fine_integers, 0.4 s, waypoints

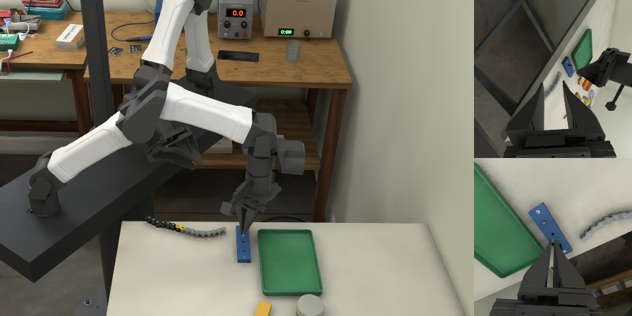R 459 -72 53, 0 -1 -100, -100 0 0, 5. L 257 8 97, 76 -11 -64, 65 12 75, 30. Camera 972 -911 1000, -43 67 -60, 82 57 5
45867,-7221,5349,22196,-22150,123,469,25685,767,9705,16010,17153,6257,3000

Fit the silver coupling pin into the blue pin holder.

45953,-7317,4522,22212,-22110,104,0,25689,756,9714,16012,17153,6264,3000
